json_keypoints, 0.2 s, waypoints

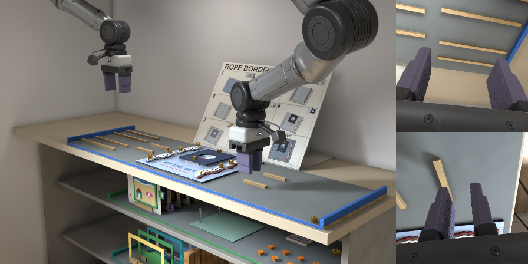R 136 -228 62, 0 0 -100, -100 -2 0, 22. L 151 340 197, 0 0 -100, -2 100 0, 67. Base. Camera -747 -977 415, 67 71 -22, 72 -69 0
{"right": {"points": [135.8, -227.8, 182.3, 157.3, -227.5, 62.4, 115.2, -228.4, 62.2]}, "left": {"points": [151.0, 339.9, 317.3, 150.6, 383.0, 197.2, 152.2, 296.1, 197.5]}, "base": [0.0, 0.0, 0.000]}

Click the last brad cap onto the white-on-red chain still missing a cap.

{"right": {"points": [116.6, -293.2, 183.7, 137.9, -292.8, 63.7, 95.8, -293.7, 63.6]}, "left": {"points": [150.7, 339.7, 317.2, 150.2, 382.9, 197.1, 151.8, 296.0, 197.3]}, "base": [0.0, -0.1, 0.000]}
